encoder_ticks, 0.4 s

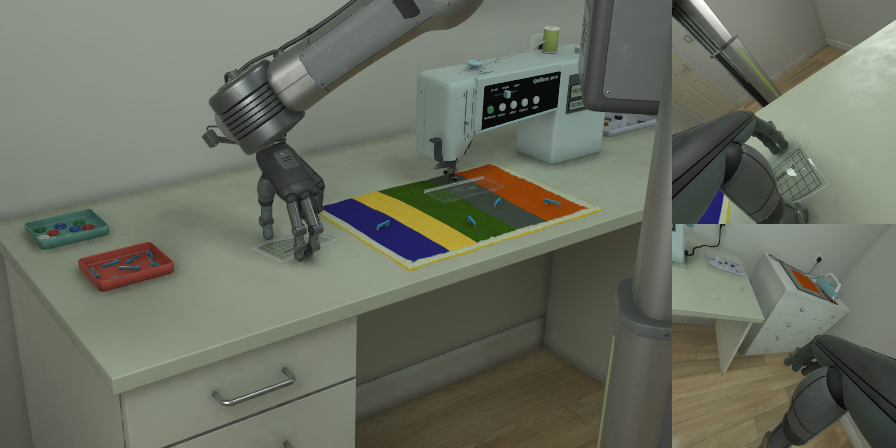R joints 9 44 116 37 -81 20, 567 -452 185, 0 0 -100, 100 0 0, 114, tips 18 -13 147, 25 124 148, 5 125 149, -15 125 145, -33 123 122. L joints -4 53 76 78 -108 -141, 292 626 17, -1 0 -100, 63 77 -1, 84, tips 18 -5 148, 28 -107 149, 7 -106 149, -12 -48 79, -26 -47 71. Torso joints 818. Camera -1150 254 710, 90 18 -41, 20 -98 0
2148,2549,3365,2467,1121,2278,114,18,-13,147,25,124,148,5,125,149,-15,125,145,-33,123,122,2002,2654,2912,2935,824,447,84,18,-5,148,28,-107,149,7,-106,149,-12,-48,79,-26,-47,71,818

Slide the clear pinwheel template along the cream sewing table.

2148,2550,3366,2468,1121,2279,114,18,-13,147,25,124,148,5,125,149,-15,125,145,-33,123,122,2004,2656,2910,2941,817,447,85,17,-4,148,28,-107,149,7,-106,149,-12,-48,79,-25,-47,71,818
